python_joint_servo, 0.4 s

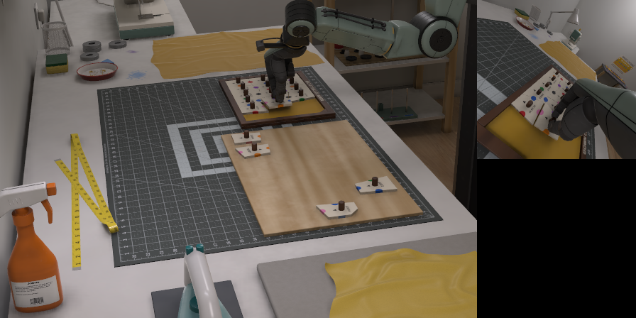R joints 31 11 98 -38 -103 76, 427 -347 49, 0 0 -100, -46 -89 0, 0, tips 20 42 149, 22 68 150, 8 54 76, -13 52 68. Torso joints 779. Base. Camera 1790 1010 795, -60 -67 -44, -73 68 -5
arm.servo_j([0.533, 0.192, 1.714, -0.668, -1.805, 1.320])
arm.gripper.move(0.000)
arm.move_thumb(0.020, 0.042, 0.149)
arm.move_index(0.022, 0.068, 0.150)
arm.move_middle(0.008, 0.054, 0.076)
arm.move_ring(-0.013, 0.052, 0.068)
torso.move(0.779)
base.move(0.000, 0.000, 0.000)

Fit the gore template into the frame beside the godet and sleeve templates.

arm.servo_j([0.532, 0.191, 1.709, -0.669, -1.806, 1.332])
arm.move_thumb(0.021, 0.051, 0.146)
arm.move_index(0.023, 0.059, 0.147)
